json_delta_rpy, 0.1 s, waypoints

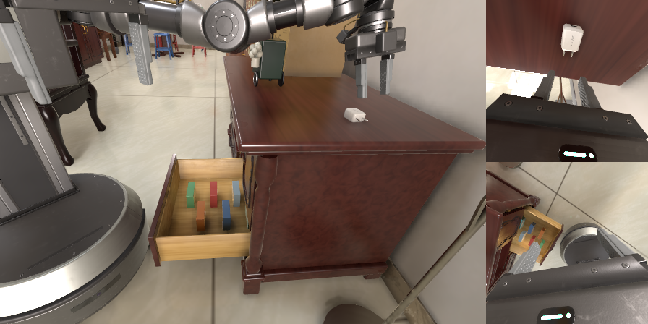R 493 92 642, 0 0 -100, 0 -100 0, 110. L 716 579 589, 32 -7 -94, 63 76 16, 46. Camera 809 -21 720, -51 67 -55, 77 63 5

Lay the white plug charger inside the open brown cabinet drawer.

{"right": {"position": {"x": -0.2, "y": 0.0, "z": 0.7}}, "left": {"position": {"x": -42.7, "y": 40.5, "z": -11.9}, "rotation": {"roll": 2.1, "pitch": 5.6, "yaw": 2.6}}}
